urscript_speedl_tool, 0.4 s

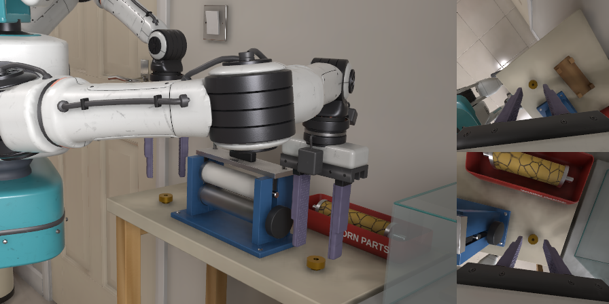R 151 338 836, 0 100 0, 73 0 -69, 56. L -120 311 1143, 0 100 0, 97 0 22, 55. Base. Camera 1201, 1 23 97, 100 -3 0

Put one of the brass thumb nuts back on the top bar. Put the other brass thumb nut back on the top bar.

speedl(in_tool([0.000, 0.000, 0.000, 0.00, 0.00, 0.00]), a=5) # right
rq_move(143) # right
speedl(in_tool([-0.001, 0.001, 0.056, 0.00, 0.00, -0.06]), a=5) # left
rq_move(145) # left
set_base([0.000, 0.000, 0.000])
